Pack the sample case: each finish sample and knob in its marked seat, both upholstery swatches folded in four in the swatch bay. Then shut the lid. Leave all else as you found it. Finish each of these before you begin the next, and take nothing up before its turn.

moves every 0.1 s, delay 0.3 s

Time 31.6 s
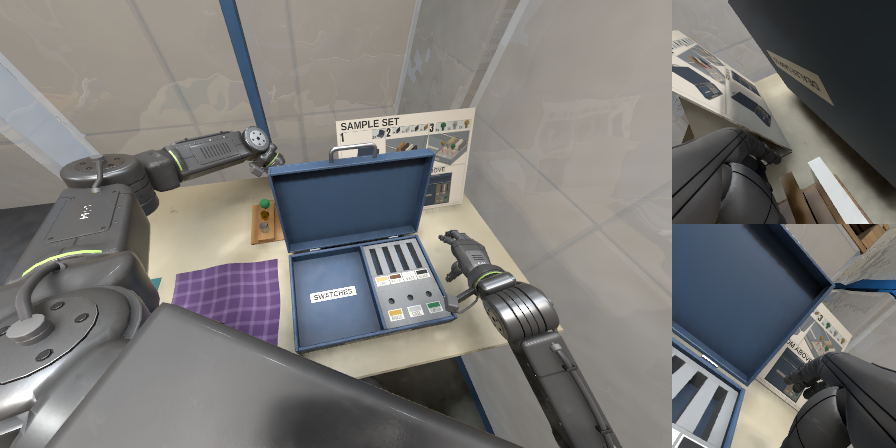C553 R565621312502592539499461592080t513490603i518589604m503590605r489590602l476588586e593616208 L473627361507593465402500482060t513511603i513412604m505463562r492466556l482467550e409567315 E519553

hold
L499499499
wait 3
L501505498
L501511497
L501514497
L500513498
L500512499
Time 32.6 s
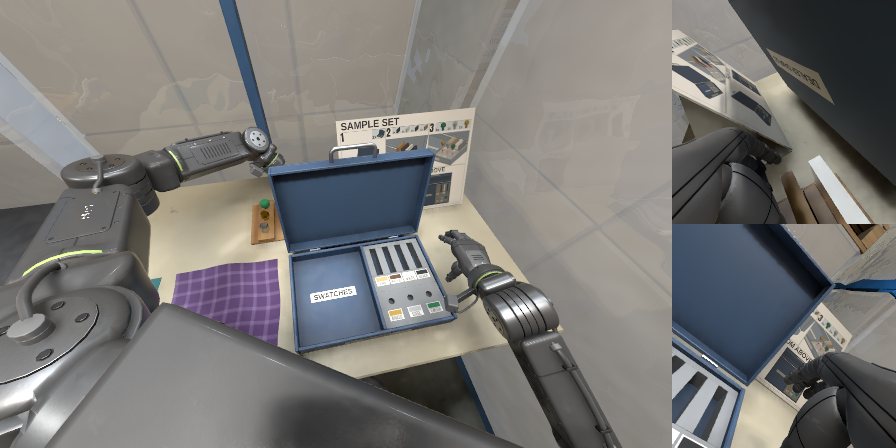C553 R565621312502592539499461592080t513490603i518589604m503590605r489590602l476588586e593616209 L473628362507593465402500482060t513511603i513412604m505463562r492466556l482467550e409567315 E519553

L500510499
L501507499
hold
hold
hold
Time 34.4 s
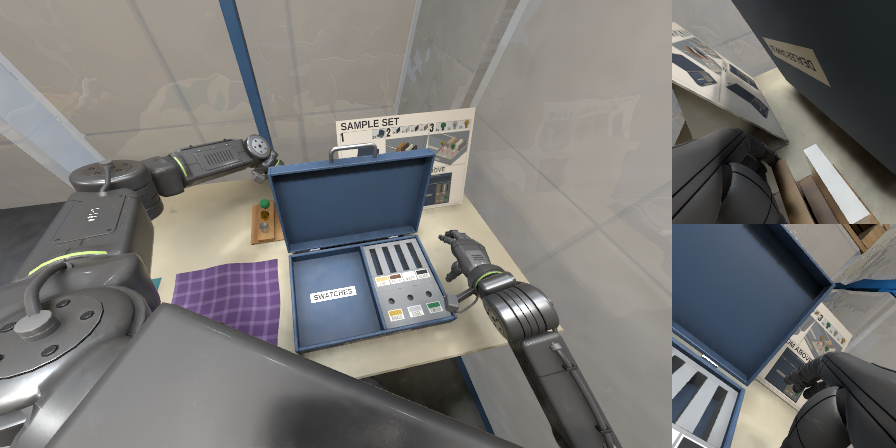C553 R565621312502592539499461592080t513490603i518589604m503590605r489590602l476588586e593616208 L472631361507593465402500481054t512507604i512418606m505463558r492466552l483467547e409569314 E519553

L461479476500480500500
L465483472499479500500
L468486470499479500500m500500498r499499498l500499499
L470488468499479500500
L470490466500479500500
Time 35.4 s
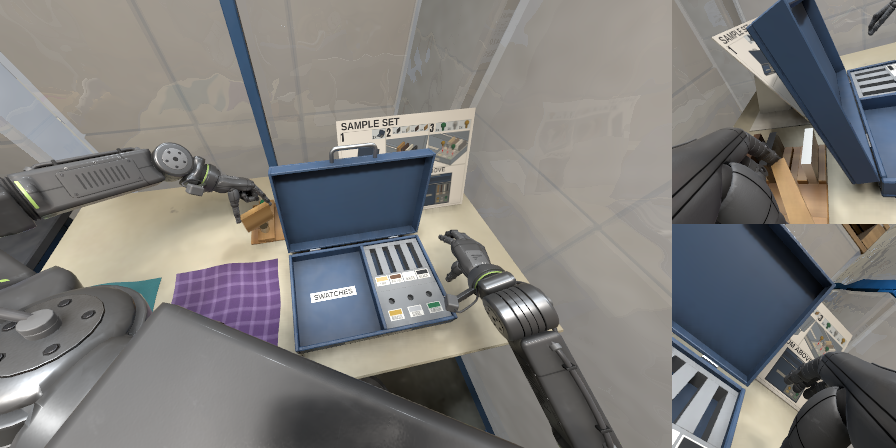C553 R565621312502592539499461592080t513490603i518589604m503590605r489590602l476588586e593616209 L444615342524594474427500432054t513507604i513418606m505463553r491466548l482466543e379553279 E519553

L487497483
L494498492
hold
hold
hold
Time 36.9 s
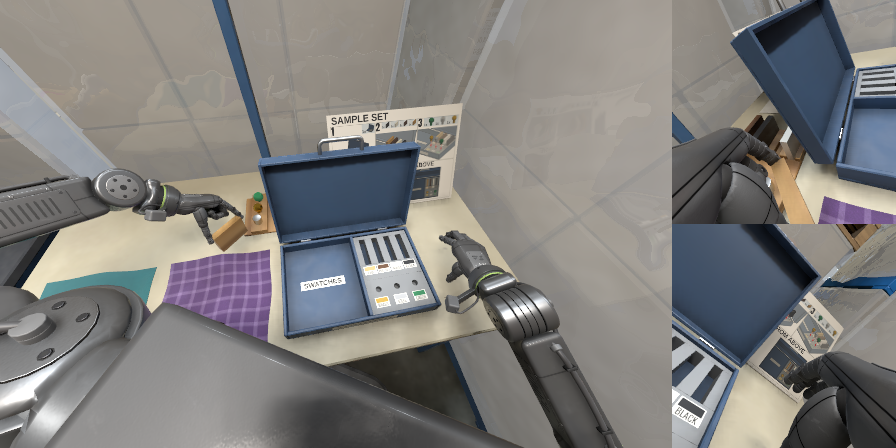C553 R565621311502592539499461592080t513490603i518589604m503590605r489590602l476588586e592616209 L433613329529593479443499418054t513507604i513418606m505462553r491465547l482465543e373546259 E519553

B471442501
B469440500
B468439500
B469439501
B470440501
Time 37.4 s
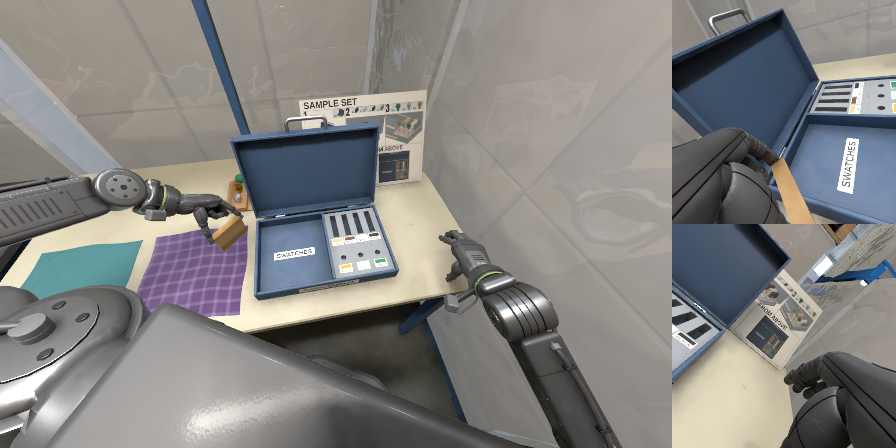C553 R565621312502592539499461592080t513490603i518589604m503590605r489590602l476588586e591616211 L432613329529593479443499418054t514507604i512417606m505462552r491465547l482465543e372546260 E519553

B471442501
Lt500477503r500499500 B472445501
B474450501
B477456500
B481462500
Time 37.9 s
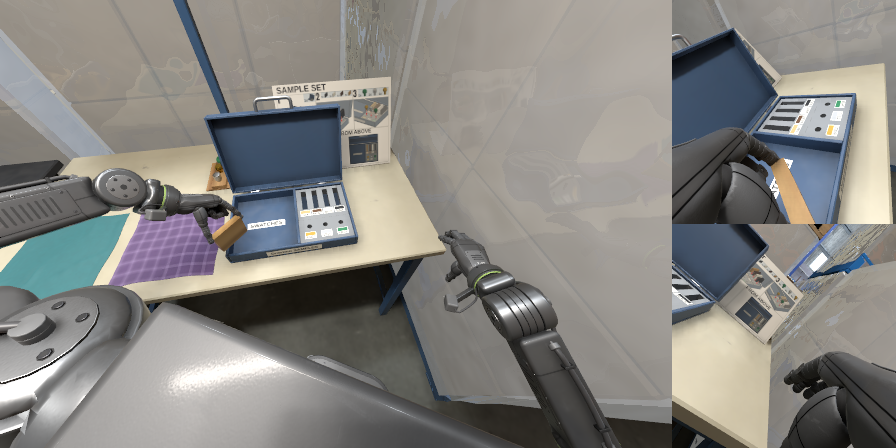C553 R565621312501592539499461592080t513490603i518589604m503590605r489590602l476588586e591616211 L432613329529593479443499418054t514507604i512417606m505462552r491465547l482465543e372546260 E519553

B484468500
B488476500
B492484500
B496492500
L498501501500500499500t499477503i501520502
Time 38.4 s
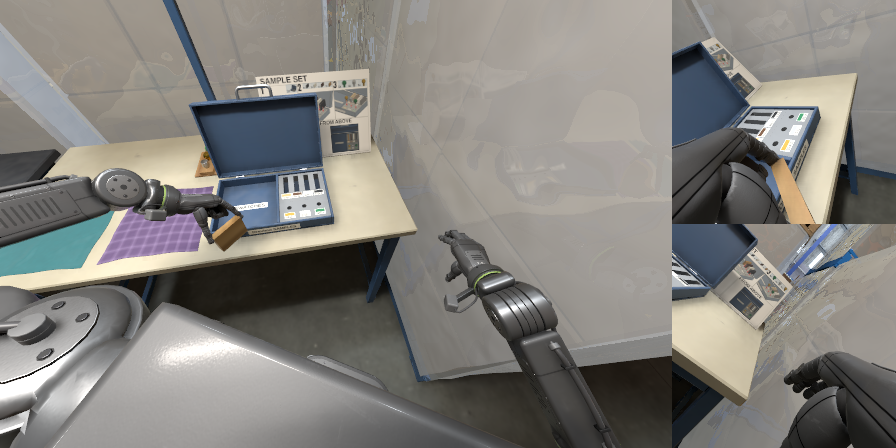C553 R565621312501592539499461592080t513490603i518589604m503590605r489590602l476588586e592616211 L432613329529594480443500418054t513507604i512417606m505462552r491464547l482465543e373546259 E519553

hold
hold
hold
hold
L504499508500498500500
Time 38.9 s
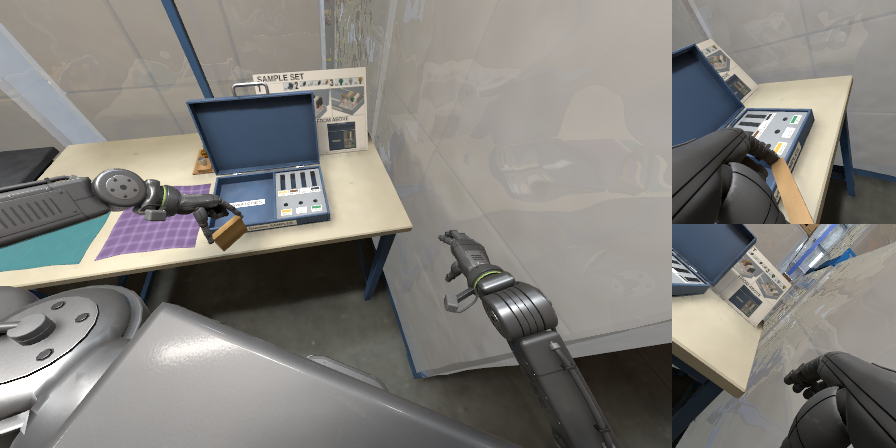C553 R565621312502592539499461592080t513490603i518589604m503590605r489590602l476588586e594616209 L432613329530593480443500418054t512507604i513417605m505462552r491464547l482465543e375546257 E519553

L507501521500496500500
L510503537500492500500
L514504548500488500500
L516504555500484500500
L518504558501481500500
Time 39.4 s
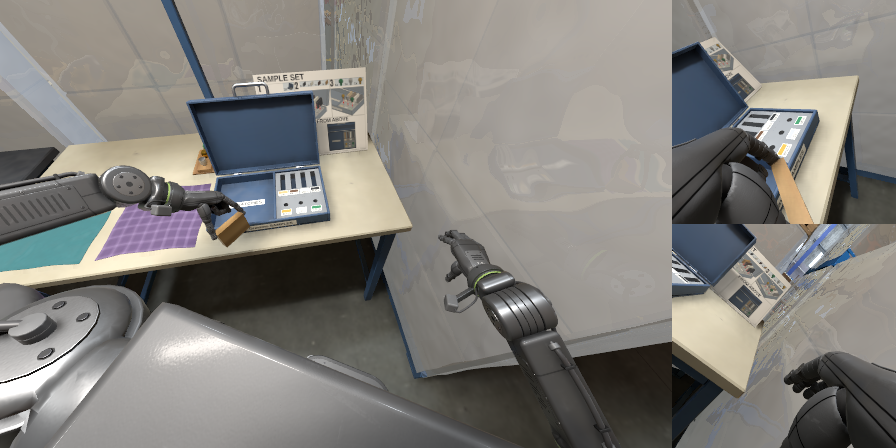C553 R565621312502592539499461592080t513490603i518589604m503590605r489590602l476588586e593616209 L433613334530593480446500416054t512507604i513417605m505462552r491464547l482465543e375547261 E519553

L518505558501478500500t502477503
L518505558501477501500
L518505558501477501500
L518505559502477501500
L518506559502477500500
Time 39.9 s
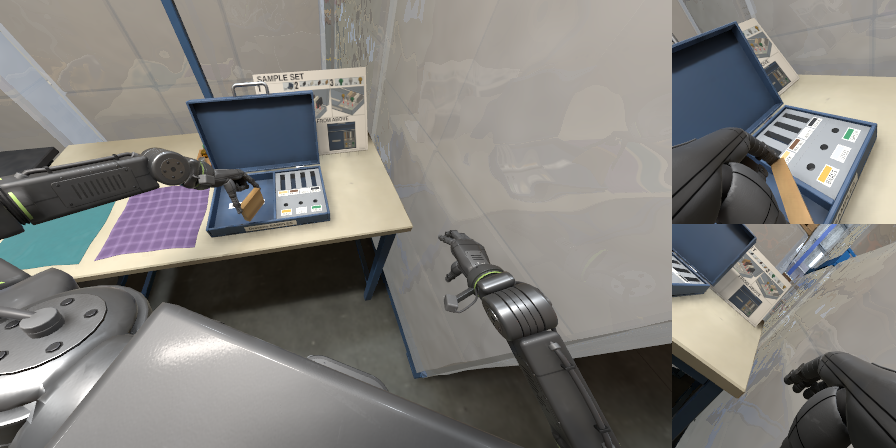C553 R565621312502592539499461592080t513490603i518589604m503590605r489590602l476588586e593616209 L440616358534593488469499405054t512507604i513417605m505462552r491464547l482465543e379553279 E519553

L518507559502478500500e532516544
L517510558501480500500
L516512556501482501500
L514515545501486501500
L511516531501490501500
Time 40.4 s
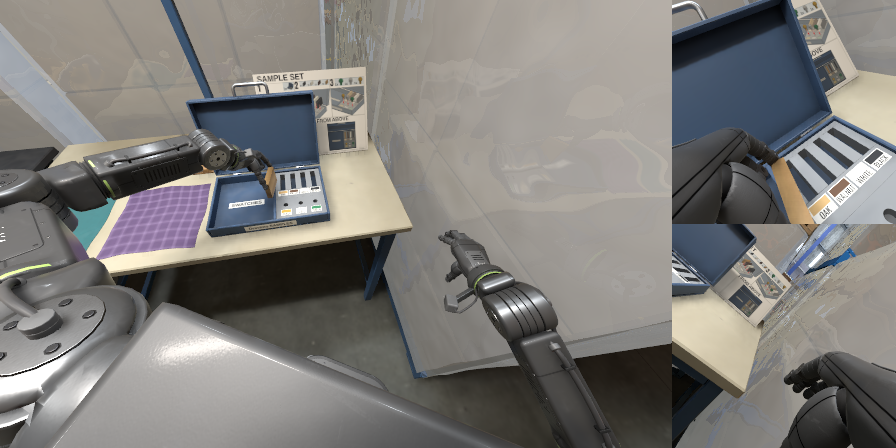C553 R565621312502592539499461592080t513490603i518589604m503590605r489590602l476588586e593616208 L448619384536593500501499400054t513507604i513417605m505462552r491464547l482465543e389561297 E519553

L506512516
hold
hold
hold
hold
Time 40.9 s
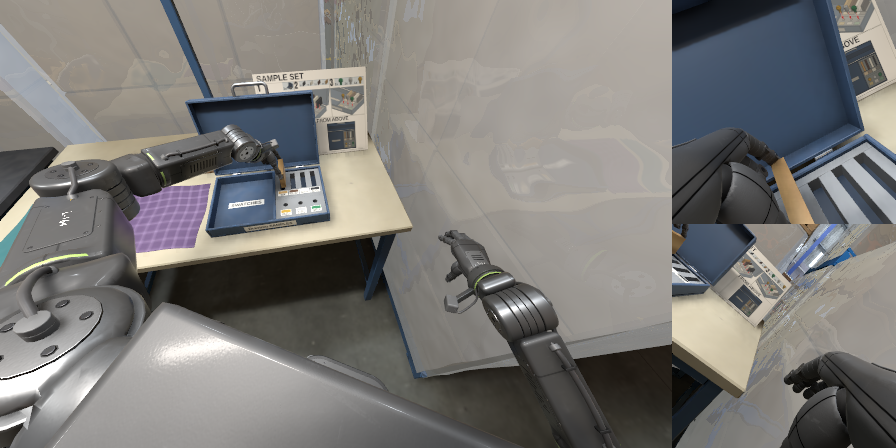C553 R565621312502592539499461592080t513490603i518589604m503590605r489590602l476588586e593616208 L452625399535593505517499401054t513507604i513417605m505462552r491464547l482465543e403567310 E519553

hold
L499501499
L497502498
L496503497
L496504497
L497505498499500500500
L498506498
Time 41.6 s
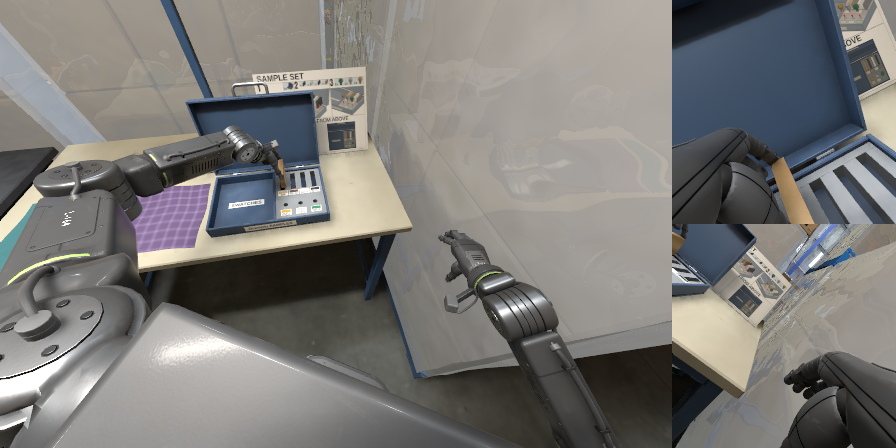C553 R565621312502592539499461592080t513490603i518589604m503590605r489590602l476588586e593616208 L452626400535593506517500401054t513507604i513417605m505462552r491464547l482465543e403567310 E519553

L500506499
L500506499
L501506499
L501506498
L501506498
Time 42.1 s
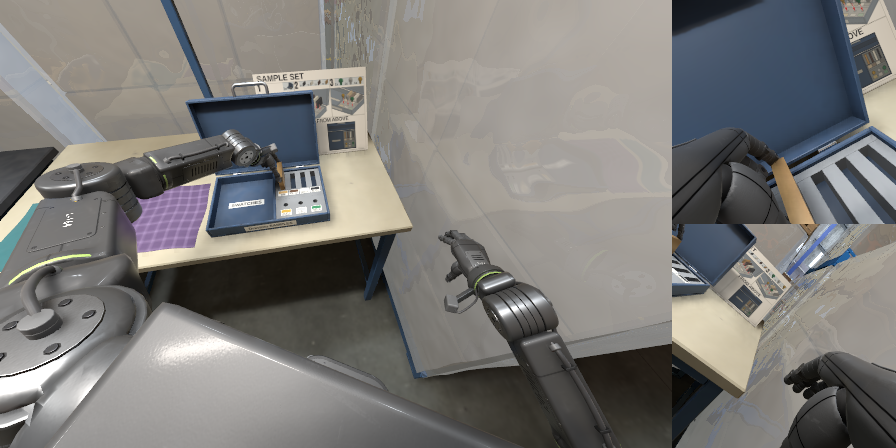C553 R565621312502592539499461592080t513490603i518589604m503590605r489590602l476588586e593616208 L451629399535593505517499401054t513506605i513417605m505462552r491464547l482465543e403568310 E519553

L500506499
L500506499
L500506499
L500506499
L500506499
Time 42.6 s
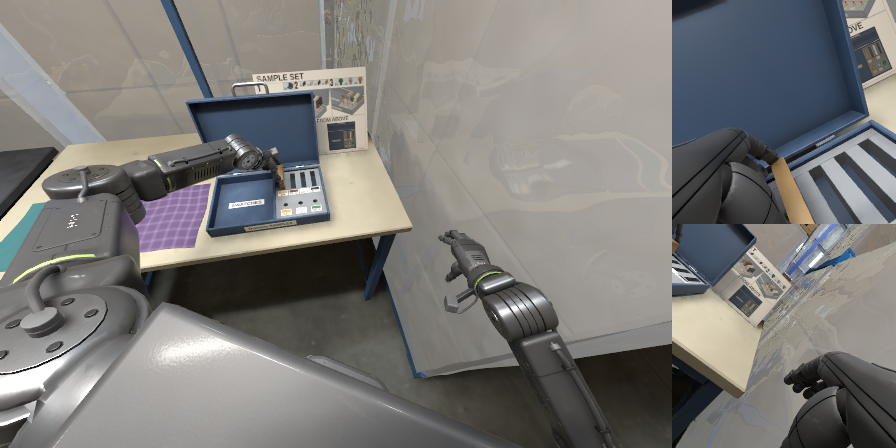C553 R565621312502592539499461592080t513490603i518589604m503590605r489590602l476588586e593616208 L451632399535593505517499401054t513506605i513417605m505462552r491464547l482465543e404569310 E519553

hold
hold
hold
hold
Lt500488502i500510502
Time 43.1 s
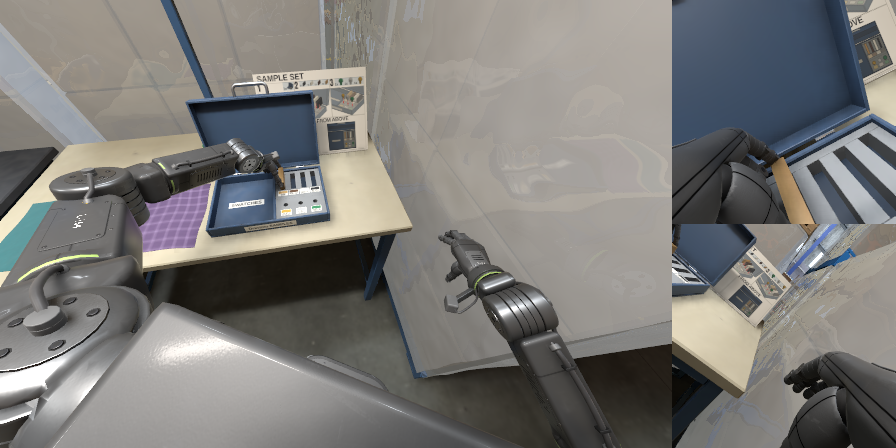C553 R565621312502592539499461592080t513490603i518589604m503590605r489590602l476588586e593616208 L451634400535593505517499401054t513507604i513417605m505462552r491464547l482465543e405570311 E519553

Lt499500500i500501500
Lt500501500i500499500
Lt500501500i500499500
Lt500501500i500499500
Lt500501500i500499500
hold
L501500498
L500493497
L500481496500501500500
L497471487501503500500
L493467471501508501500i500499500
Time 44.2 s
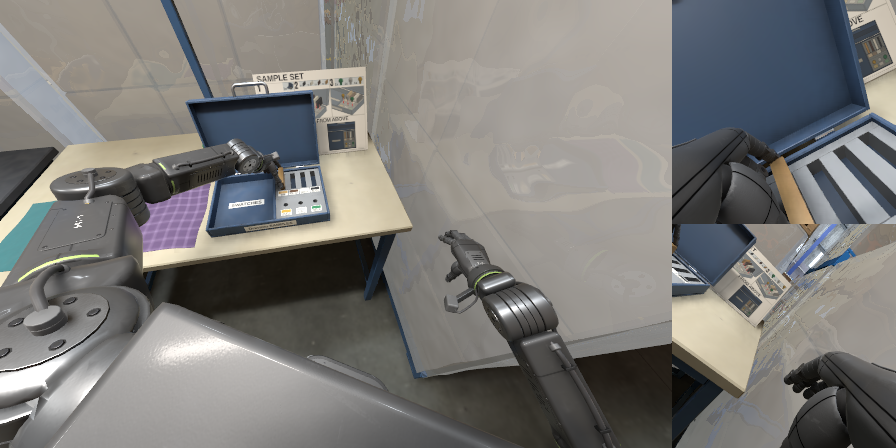C553 R565621312502592539499461592080t513490603i518589604m503590605r489590602l476588586e593616208 L451635399535594505517499401061t513511603i513412604m505462552r491464547l482465543e405570311 E519553

L488470454502512502500m500501504r500500503l500500502
L485476442502517502500m500500505l500501503
L484481437502520503500i500499500m500500505r500501503l501502505
L484484435502522503500m500500505r500503504
L485486435501524503500m500501504l500500502
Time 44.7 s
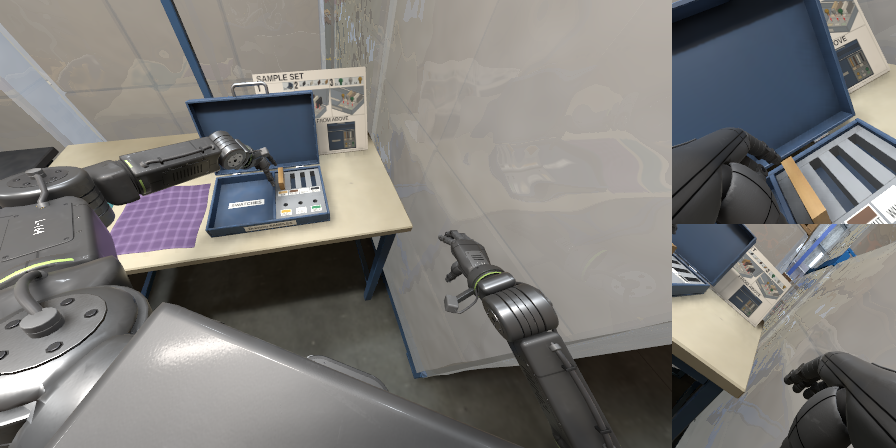C553 R565621312501592539499461592080t513490603i518589604m503590605r489590602l476588586e593616208 L448624389534594504508501400060t513510603i513412604m505463554r492464549l482465544e396565304 E519553

L485487435501524503500m500501504r500501504l500500501
L485488435502524503500r500500502l500500501
L484488434502524503500e481478450
L484489433502523503500r500500501l500500501e485480447
L484490433502521503500
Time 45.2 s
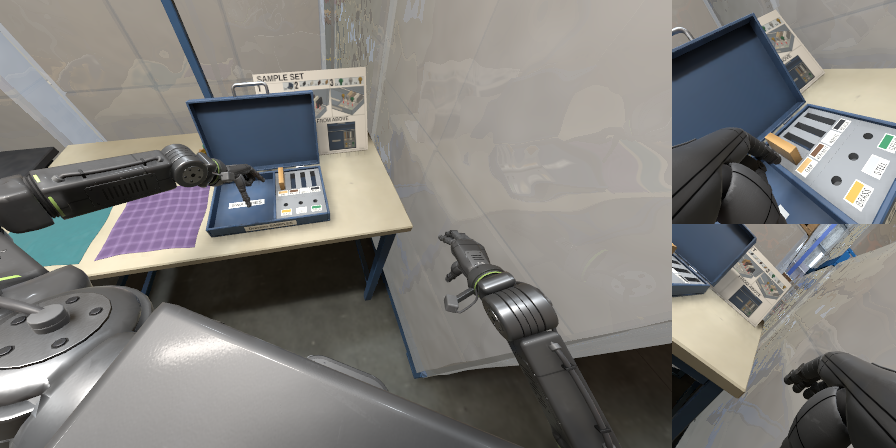C553 R565621312502592539499461592080t513490603i518589604m503590605r489590602l476588586e593616209 L441618362529596496475504403059t513510603i513412604m505463561r492467554l482467548e381555285 E519553

L486491439501517502500
L489493449500512501500
L493495465500508501500
L496497481
hold
